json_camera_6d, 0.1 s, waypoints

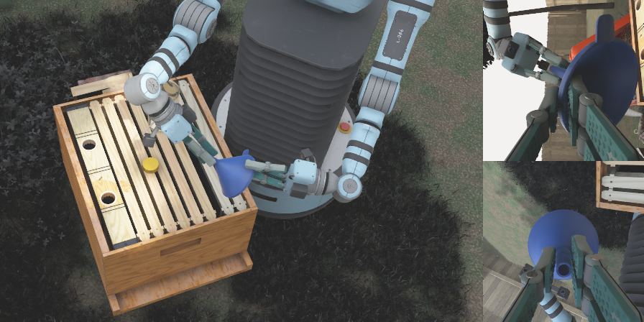R -79 -11 1516, 58 62 54, -22 -51 83, 16. L 24 16 1530, -98 -21 -6, -17 56 81, 9. Camera 1909, 12 -57 -82
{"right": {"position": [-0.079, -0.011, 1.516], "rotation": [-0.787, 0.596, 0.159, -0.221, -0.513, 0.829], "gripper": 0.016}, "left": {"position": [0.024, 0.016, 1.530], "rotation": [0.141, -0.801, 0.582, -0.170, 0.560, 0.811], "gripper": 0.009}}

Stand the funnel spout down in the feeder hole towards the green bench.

{"right": {"position": [-0.080, -0.012, 1.516], "rotation": [-0.788, 0.596, 0.155, -0.224, -0.511, 0.830], "gripper": 0.000}, "left": {"position": [0.024, 0.017, 1.530], "rotation": [0.137, -0.802, 0.582, -0.170, 0.560, 0.811], "gripper": 0.000}}
